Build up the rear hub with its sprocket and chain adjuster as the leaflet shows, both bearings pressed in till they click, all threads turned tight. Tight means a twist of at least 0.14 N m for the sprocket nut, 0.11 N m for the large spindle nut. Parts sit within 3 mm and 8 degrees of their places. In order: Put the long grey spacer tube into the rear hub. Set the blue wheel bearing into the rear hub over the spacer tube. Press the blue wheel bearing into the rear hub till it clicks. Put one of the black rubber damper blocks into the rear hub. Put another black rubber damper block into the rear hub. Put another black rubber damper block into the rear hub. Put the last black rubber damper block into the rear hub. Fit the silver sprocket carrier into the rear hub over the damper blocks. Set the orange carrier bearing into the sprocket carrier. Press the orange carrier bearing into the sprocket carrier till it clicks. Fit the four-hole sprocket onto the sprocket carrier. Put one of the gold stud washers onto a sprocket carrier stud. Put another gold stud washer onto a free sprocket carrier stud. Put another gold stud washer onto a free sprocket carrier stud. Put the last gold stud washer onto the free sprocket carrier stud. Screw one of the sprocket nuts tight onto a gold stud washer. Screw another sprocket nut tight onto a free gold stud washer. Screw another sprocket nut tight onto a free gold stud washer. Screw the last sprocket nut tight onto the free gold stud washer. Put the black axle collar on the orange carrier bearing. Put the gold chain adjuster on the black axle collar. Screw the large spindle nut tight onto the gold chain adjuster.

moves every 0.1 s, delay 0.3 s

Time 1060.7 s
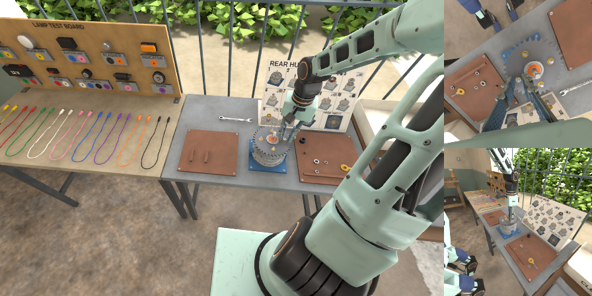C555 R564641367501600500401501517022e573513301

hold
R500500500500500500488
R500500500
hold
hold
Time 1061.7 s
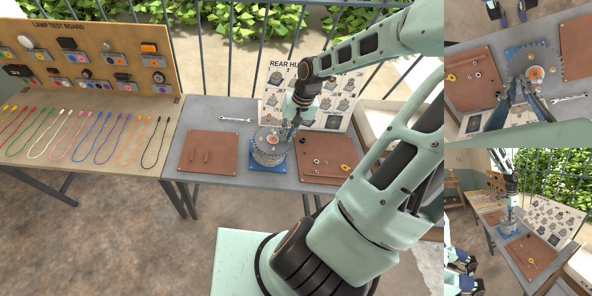C555 R564641367500600500401500514013e573513301

R500500500500560500500
R500500500500560500500
R500500500500560500500
R499501500499560500500
R499501500499560500500
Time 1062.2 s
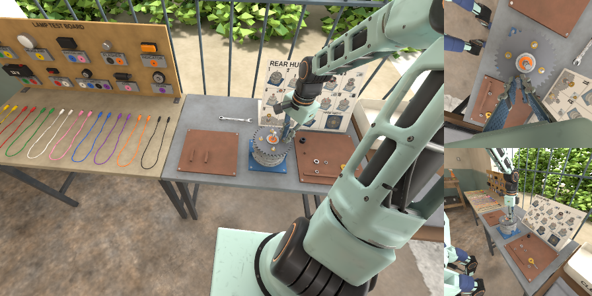C555 R564641367499600500464500593013e563510303

R499501500499560500500
R499501500500560500500
R499501500500560500500
R499501500499560500500
R499501500499560500500
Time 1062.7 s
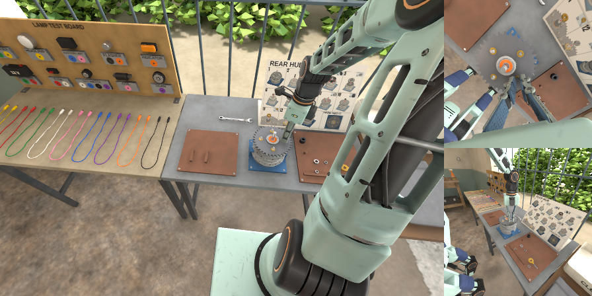C555 R564641367500600500568500573013e555509305

R499501500499560500500
R499501500500560500500
R499501500500560500500
R498501500499560500500
R498501500499560500500
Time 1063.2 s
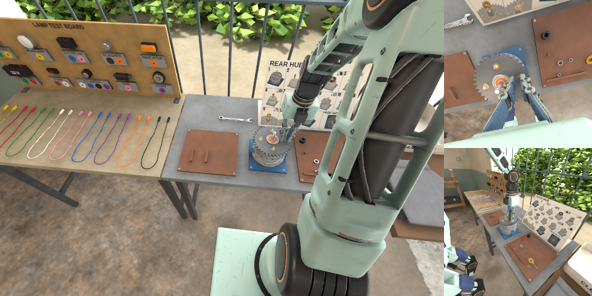C555 R564641367500600500598500481013e548509306

R498501500500560500500
R498501500500560500500
R498501500500560501500
R498501500499560501500
R498502500499559500500
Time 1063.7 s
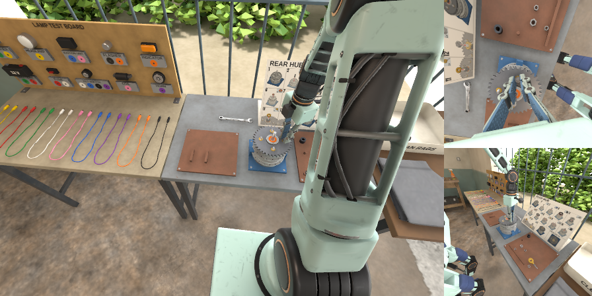C555 R564641367500600500525500403013e539509308

R498502500499560500500
R498502500500560500500
R498502500499560500500
R498502500499558500500
R498502500500540500500
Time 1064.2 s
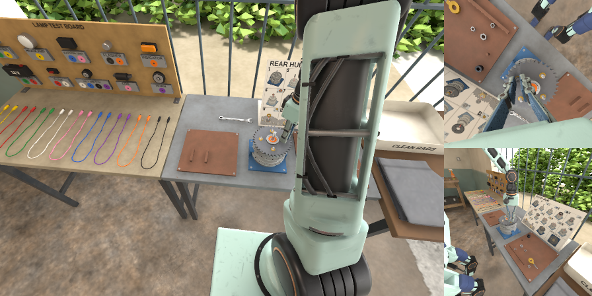C555 R564641367500600500424500435013e530512311

R498502500500516500500
hold
hold
R500500500500500500500
hold
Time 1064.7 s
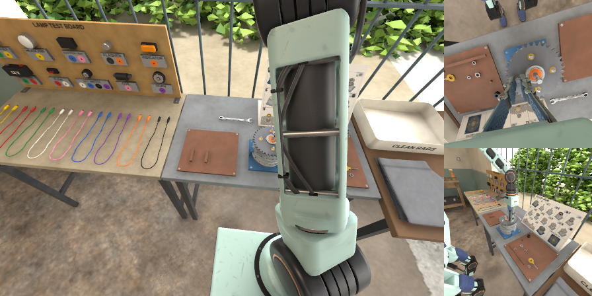C555 R564641367501600500401501511013e523514313

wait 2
R500500500500499500509
hold
R500500500500500500500
hold
R500500500500494500500
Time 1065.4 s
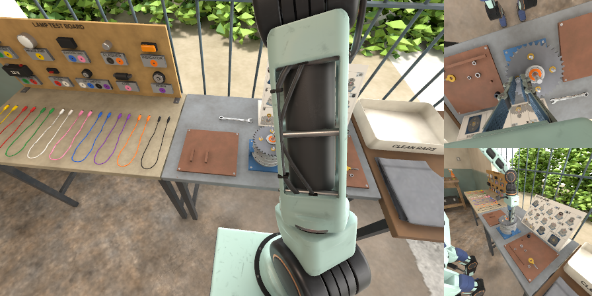C555 R564641367501600500401501510018e523514312

R500500500500472501500
R500500500500451501500
R501500500500442500500
R501500500501440500500
R501500501501440500500
